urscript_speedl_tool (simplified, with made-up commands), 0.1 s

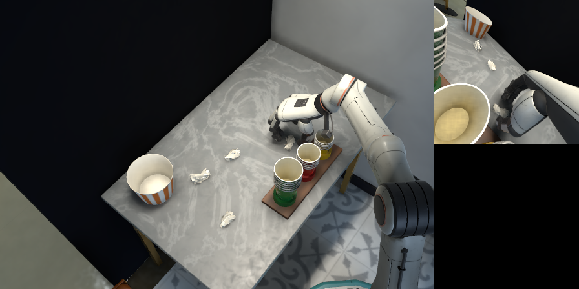R 160 1113 781, -1 100 1, -90 -1 44, 48, tips 21 31 177, 34 100 178, 9 101 178, -14 57 94, -30 56 85. Base. Camera 1152, -6 82 57, 100 7 0

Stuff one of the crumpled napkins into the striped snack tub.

speedl(in_tool([0.007, -0.003, 0.063, 0.00, 0.00, 0.00]), a=5)
rq_move(184)
set_thumb([0.000, 0.000, 0.000])
set_index([0.000, 0.000, 0.000])
set_middle([0.000, 0.000, 0.000])
set_ring([0.000, 0.000, 0.000])
set_little([0.000, 0.000, 0.000])
set_base([0.000, 0.000, 0.00])
